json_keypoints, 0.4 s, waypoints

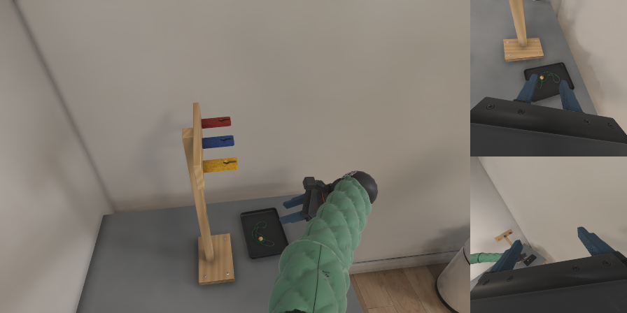R 670 -87 671, 59 81 -7, 80 -59 -11, 110. L 624 686 152, 26 71 -65, 94 -34 0, 45. Camera 97 824 828, 75 -1 -66, -4 -100 -4
{"right": {"points": [599.5, -183.6, 680.0, 618.2, -48.4, 678.3, 722.0, -125.5, 664.3]}, "left": {"points": [592.9, 600.1, 230.7, 654.0, 674.6, 152.2, 593.1, 696.5, 152.2]}}

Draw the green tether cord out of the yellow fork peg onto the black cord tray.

{"done": true}
